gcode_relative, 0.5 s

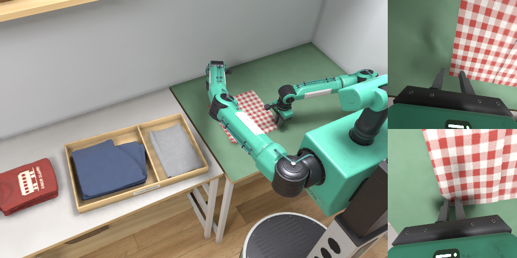R 523 -121 795, 0 0 -100, 100 -1 0, 14. L 793 112 829, -1 0 -100, -100 2 1, 36. Base. Camera -338 843 2166, 57 -31 -76, -45 -89 3

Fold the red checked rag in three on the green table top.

T1 G91 G1 X0.8 Y0.8 Z8.8 A0.1 B-0.1 C0.0 S9.3
